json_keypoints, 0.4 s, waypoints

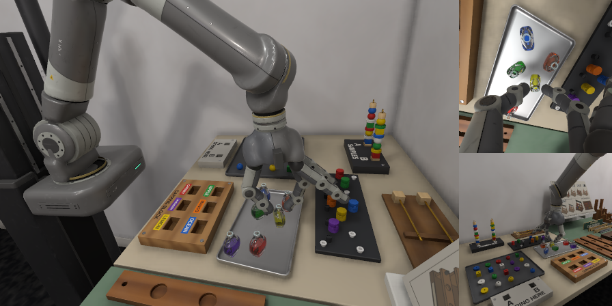R 599 -90 60, 6 1 -100, 98 20 6, 21, tips 0 -23 176, 30 125 157, 0 21 178, -30 125 157. Base. Camera 606 -521 391, -20 88 -43, 98 17 -11
{"arm": {"points": [592.3, -91.5, 179.6, 579.2, -94.3, 58.5, 619.5, -85.9, 61.0], "thumb": [0.0, -23.1, 175.8], "index": [30.3, 124.8, 156.8], "middle": [0.0, 21.5, 178.3], "ring": [-30.3, 124.5, 157.2]}, "base": [0.0, 0.0, 0.000]}

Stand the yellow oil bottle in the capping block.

{"arm": {"points": [592.2, -91.5, 177.0, 581.6, -93.7, 56.1, 616.8, -86.7, 58.3], "thumb": [0.0, -18.1, 175.8], "index": [30.3, 124.9, 156.7], "middle": [0.0, 16.5, 178.3], "ring": [-30.3, 124.8, 157.0]}, "base": [0.1, 0.0, 0.001]}
